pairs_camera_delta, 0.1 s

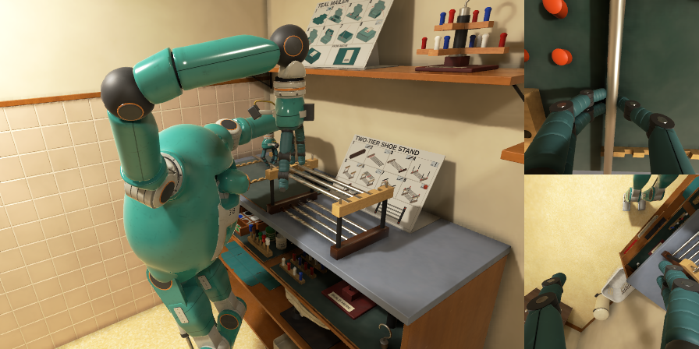R 58 -10 673, 4 93 35, 26 -35 90, 126, tips 0 -75 146, 12 74 147, -12 74 147. L 43 -66 1873, 4 94 35, -85 22 -49, 12, tips 0 15 146, 12 -14 147, -12 -14 147. Base. Camera 1485, -4 -93 -36

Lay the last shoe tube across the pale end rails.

R: position x=+0 y=+0 z=+0 | L: position x=+2 y=-21 z=-27 rotation rx=-0.1 ry=-3.3 rz=-1.2 grip=-12 thumb thumb_x=+0 thumb_y=-15 thumb_z=-7 index index_x=+0 index_y=+11 index_z=-5 middle middle_x=+0 middle_y=+10 middle_z=-4 | base forward=+0 left=+0 turn_left=+0.0
